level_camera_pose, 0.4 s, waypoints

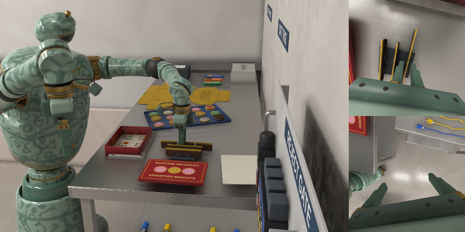R -277 383 861, 0 100 1, 26 1 -96, 110. L 13 610 1348, -1 100 0, 21 0 98, 18. Base. Camera 651, -1 35 94, 100 3 0
R431596465500600501526501404110 L503652587499600500521500598018 B500500500

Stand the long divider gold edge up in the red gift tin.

L503653587499600500521500598000
